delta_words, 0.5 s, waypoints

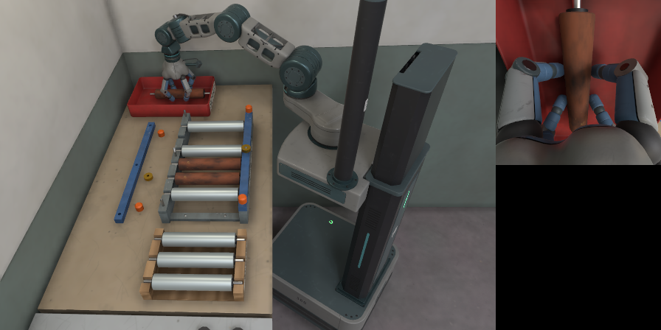R -326 908 1334, 0 100 0, -75 0 -66, 62, tips 0 -42 156, 39 0 157, 0 39 157, -41 0 157. Base. Camera 933, -4 71 71, 100 5 0

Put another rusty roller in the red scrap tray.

R right 1 up 93 near 3 open 3t500499501i504500501m500503500r499500500 B500500500
